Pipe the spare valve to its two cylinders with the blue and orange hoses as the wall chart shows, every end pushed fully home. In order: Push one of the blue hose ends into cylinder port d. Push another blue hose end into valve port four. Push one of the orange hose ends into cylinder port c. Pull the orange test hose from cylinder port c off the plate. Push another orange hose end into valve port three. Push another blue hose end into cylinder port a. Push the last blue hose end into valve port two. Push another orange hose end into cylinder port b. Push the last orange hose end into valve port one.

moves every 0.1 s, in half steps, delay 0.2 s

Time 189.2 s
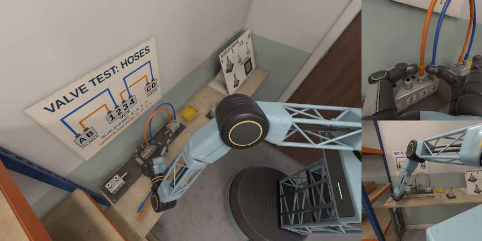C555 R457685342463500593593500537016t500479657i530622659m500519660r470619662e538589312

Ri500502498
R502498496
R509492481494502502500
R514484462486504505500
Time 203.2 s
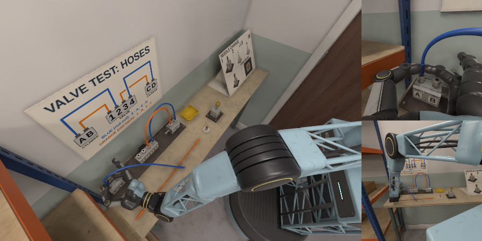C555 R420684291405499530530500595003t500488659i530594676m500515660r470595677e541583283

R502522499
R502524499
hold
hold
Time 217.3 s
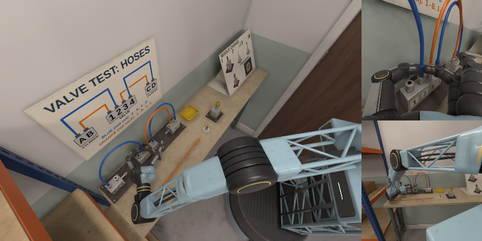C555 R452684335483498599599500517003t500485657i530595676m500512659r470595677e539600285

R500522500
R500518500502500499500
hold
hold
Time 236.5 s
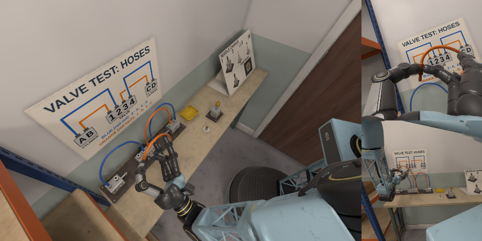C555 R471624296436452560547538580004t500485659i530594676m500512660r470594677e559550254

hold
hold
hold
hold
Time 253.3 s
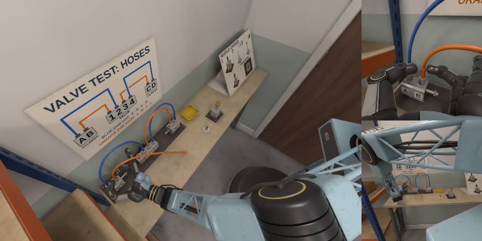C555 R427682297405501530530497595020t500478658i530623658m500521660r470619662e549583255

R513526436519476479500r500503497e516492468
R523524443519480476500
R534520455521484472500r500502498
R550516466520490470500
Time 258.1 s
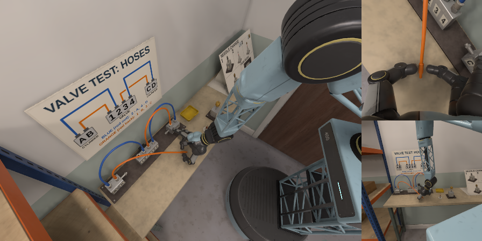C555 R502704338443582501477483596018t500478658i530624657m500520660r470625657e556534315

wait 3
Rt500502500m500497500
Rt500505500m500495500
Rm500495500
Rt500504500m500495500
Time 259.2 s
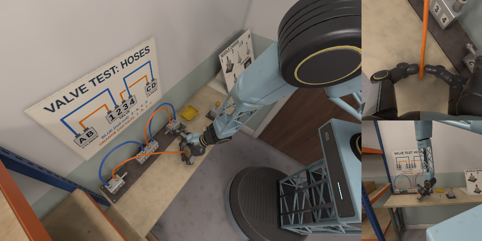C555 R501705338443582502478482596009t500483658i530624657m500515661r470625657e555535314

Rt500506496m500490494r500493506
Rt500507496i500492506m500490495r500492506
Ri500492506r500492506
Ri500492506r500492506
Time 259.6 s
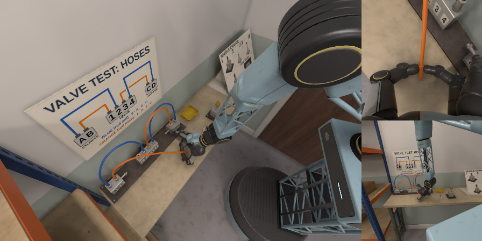C555 R501705338443582502478482596007t500483657i530619662m500513659r470619662e555535314

Ri500492505r500492505
Rt500507497i500492505m500489495r500492505
R500490500496500505500t500513493m500481489r500493504
R502480499495500514500t500517489i500493504m500474482r500493504
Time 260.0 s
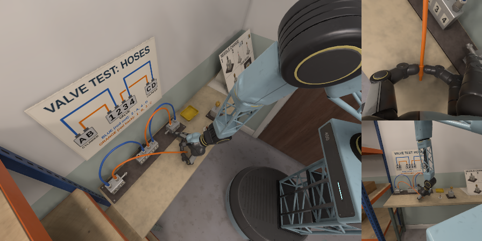C555 R501705338443582502478482596006t500483657i530610669m500513659r470610669e555535314

R500474500492500523500t500517489m500473482r500493503
R499476498490500530500t500518489i500495502r500494503
R496478498489500536500i500496502r500495502
R496480498488502538500i500496502r500496502
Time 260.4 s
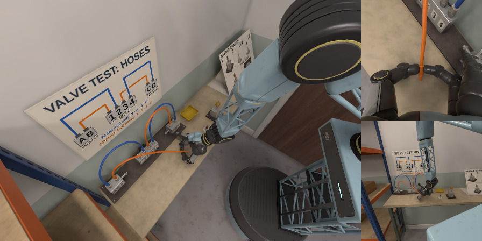C555 R501701338436577500479483596005t500484657i530602673m500512659r470601673e556535316

R492480496487502539500i500496502
R490484497487504539500e477558539
R490484497487506539500e476564535
R489486495487508539500
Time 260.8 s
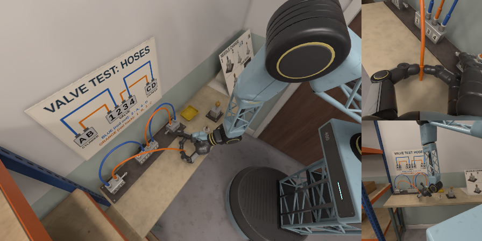C555 R499697337422562496484486598004t500484657i530597675m500512659r470596676e553541324

R486484495487508539500
R485484496487512539500
R481484491486516538500
R479484488483520535500
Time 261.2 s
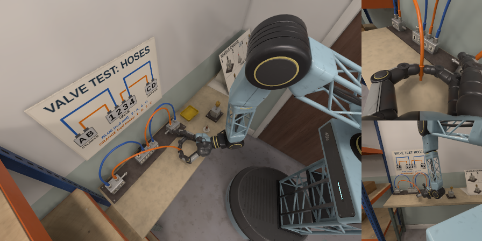C555 R496693337407537495492493599004t500484657i530595676m500512659r470595676e549553330

R476480491484524529500
R473480490485528523500
R470478490486532518500e494514495
R469480488487536509500e497502490
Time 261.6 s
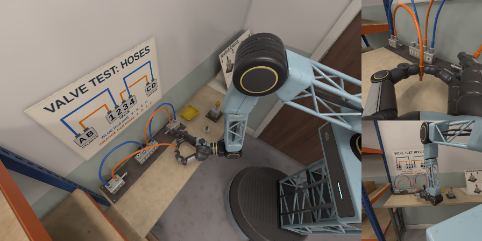C555 R492689335401515506506503600004t500484657i530595676m500512659r470595676e547563335

R468480486488538504500
R466480488489540498500
R463480487489538495500
R462480486491538494500
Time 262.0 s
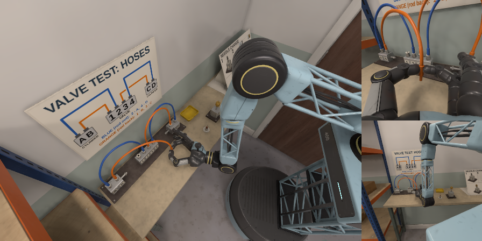C555 R486684334405509528529513595004t500484657i530595676m500512659r470595676e546564334

R462480486494538492500
R459482485496540491500
R458482484498540491500
R454482482500540493500
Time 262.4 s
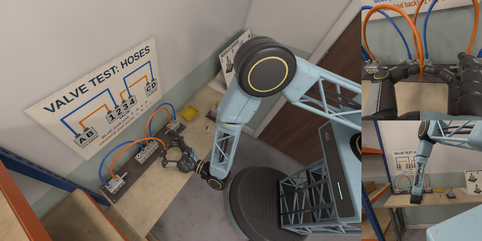C555 R479681332414514549551517584004t500484657i530595676m500512659r470595676e547560331

R451482481504538492500
R447482482507538492500
R443484480511538495500
R443486480515536497500
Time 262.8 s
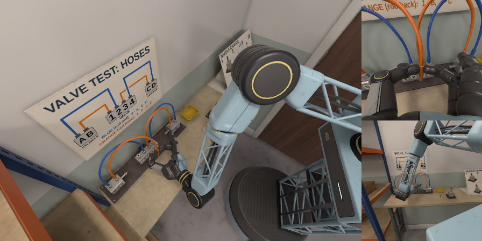C555 R470677329434519573575513565004t500484657i530595676m500512659r470595676e545562325

R441488481518534497500
R441490487519532499500
R444496494520528500500
R451502501518522501500
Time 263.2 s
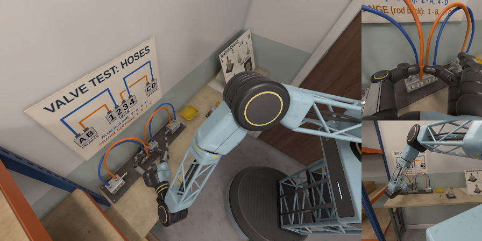C555 R460674326453514587588506547004t500484657i530595676m500512659r470595676e541573313

R464508512516514501500
R474512519510508500500
R487510517
hold
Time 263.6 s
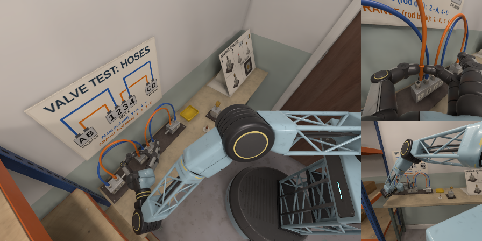C555 R449674326472502596596500528004t500484657i530595676m500512659r470595676e538590303

hold
R500500500
hold
R500502503497500500500
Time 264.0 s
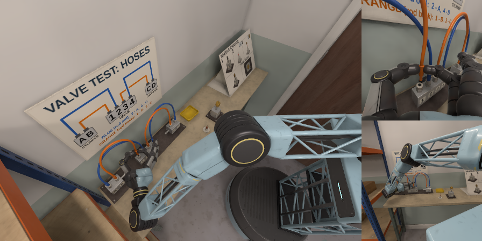C555 R448675328474500596596500526004t500484657i530595676m500512659r470595676e538594302

R498506507492500499500
R495512511486500498500
R494516512485500496500
R494518509485500496500
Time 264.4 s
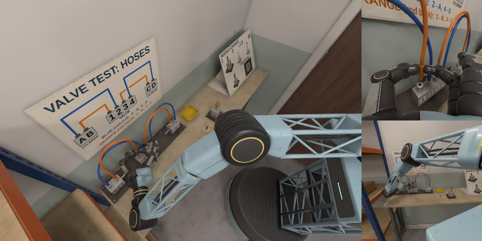C555 R447676329473503596596500527004t500484657i530595676m500512659r470595676e538593303

R498518507
R500518503494500499500
R500518500
R500514497
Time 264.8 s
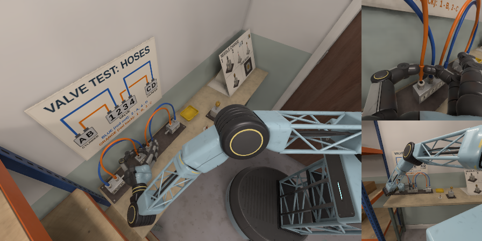C555 R446679330474511596596500527004t500484657i530595676m500512659r470595676e538592306

R504514495i500499500m500473483
R502516493
R501518494
R499520496
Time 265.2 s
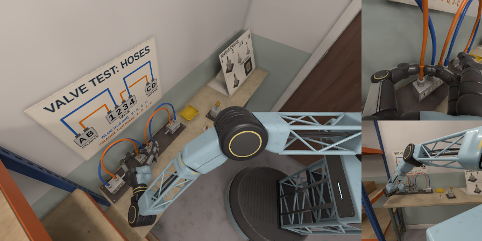C555 R446682330474513596596501526004t500485657i530595676m500512659r470595676e538594306

R500518497
R502522499
R500524500
R500524500m500472481
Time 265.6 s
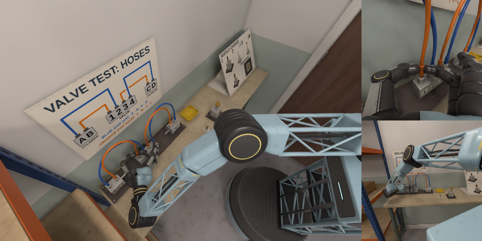C555 R447684329474513596596501526004t500485657i530594676m500513659r470595676e538596305

hold
hold
R500508500
R500502500
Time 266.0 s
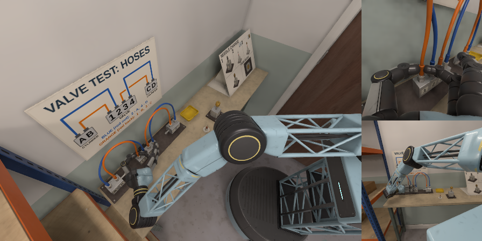C555 R447686329474513596596501526004t500485657i530594676m500513659r470595676e538598305

R500498500
R500496500
hold
R500496500
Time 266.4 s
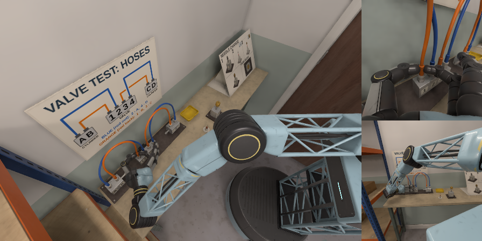C555 R447685329474513596596501527004t500485657i530594676m500513659r470595676e538597305

hold
hold
R500500500
hold
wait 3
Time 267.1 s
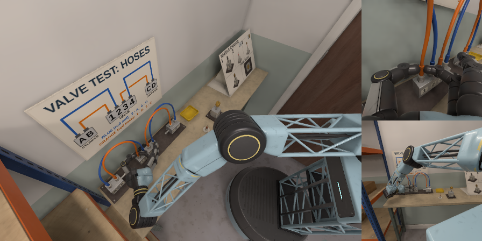C555 R447685329474512596596500527004t500485657i530594676m500513659r470595676e538597305

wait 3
R500500500500500500500t500512493m500479488
Rt500504498m500493497
Rt500499500m500499500
Rm500500499
Rt500499499m500500499
hold
Rt500497500m500502500
Rt500492500i500511494m500507500r500511494
Rt500487502i500517491m500512500r500519489
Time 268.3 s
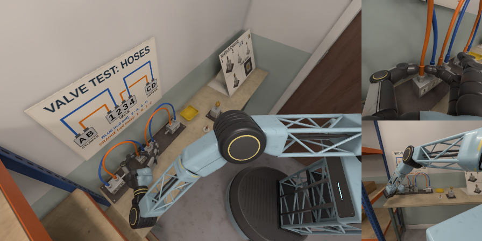C555 R447685329474512596596500527009t500482657i530594676m500515659r470595676e538597305

Rt500491500i500517491r500520488
Rt500496500i500519488m500505500r500518488
Ri500514490m500501501r500511492
Ri500510492r500508493
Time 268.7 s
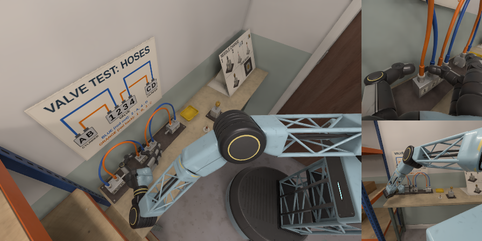C555 R447685329474512596596500527030t500472658i530611668m500526659r470613666e538597305

Ri500505495r500505496
R502498496
R509494481498496497500i500503497
R518490460494494495500i500503497
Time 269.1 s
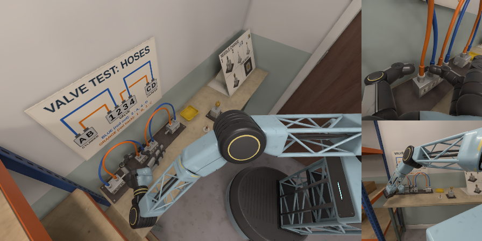C555 R447685329474512596596500527030t500472657i530622660m500526660r470624657e538597305

R535488442489490488500i500503497
R550488433484490482500i500503497
R562480439479492475500i500503497
R570472446477496472500i500503497
